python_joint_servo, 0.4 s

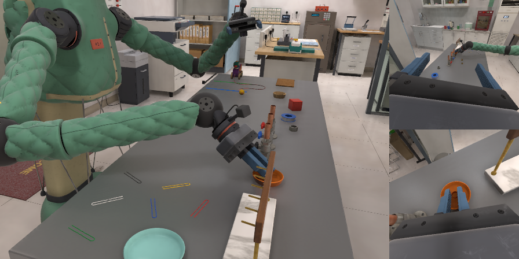R joints 41 58 -38 98 -152 59 49, 925 -536 23, 80 -21 -56, -25 -97 0, 16. L joints 47 42 -28 116 103 -46 142, 749 102 294, 29 -95 -7, -94 -27 -21, 110. Torso joints 531. Camera 950 -1197 387, -27 88 -38, 95 30 2
right.servo_j([0.722, 1.005, -0.663, 1.716, -2.660, 1.038, 0.862])
right.gripper.move(0.016)
left.servo_j([0.820, 0.734, -0.496, 2.028, 1.794, -0.809, 2.478])
left.gripper.move(0.110)
torso.move(0.531)

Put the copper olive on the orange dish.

right.servo_j([0.723, 1.005, -0.663, 1.716, -2.659, 1.040, 0.861])
right.gripper.move(0.027)
left.servo_j([0.820, 0.735, -0.496, 2.029, 1.794, -0.809, 2.479])
